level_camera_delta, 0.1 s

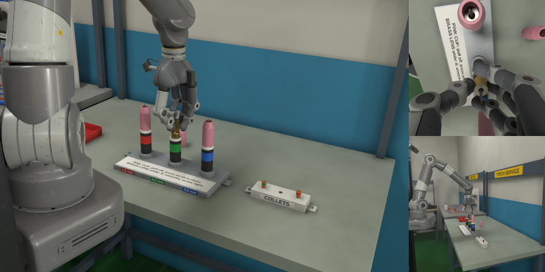R -68 421 1016, 1 100 0, 61 -1 79, 16, tips 0 -14 174, 30 3 173, 0 25 179, -30 2 173. Camera 570, 1 41 91, 100 -3 0

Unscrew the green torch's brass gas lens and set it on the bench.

R502499499499449501485t500518491i500500500m500474491r500501501
